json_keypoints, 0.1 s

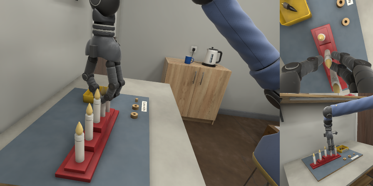R 829 -74 979, -1 1 -100, -90 44 1, 16, tips 0 -19 177, 15 21 179, -15 18 178. Camera 738 411 1198, -5 -92 -38, -99 1 12
{"arm": {"points": [830.2, -74.4, 1099.3, 845.4, -81.6, 979.1, 813.1, -65.8, 979.5], "thumb": [0.0, -19.0, 177.1], "index": [15.2, 21.4, 178.9], "middle": [-15.2, 17.5, 177.7]}}

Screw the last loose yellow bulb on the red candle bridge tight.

{"arm": {"points": [829.3, -72.3, 1099.6, 850.3, -72.7, 979.6, 808.0, -72.1, 979.6], "thumb": [0.0, -21.6, 177.0], "index": [15.2, 21.8, 177.9], "middle": [-15.2, 23.1, 177.8]}}
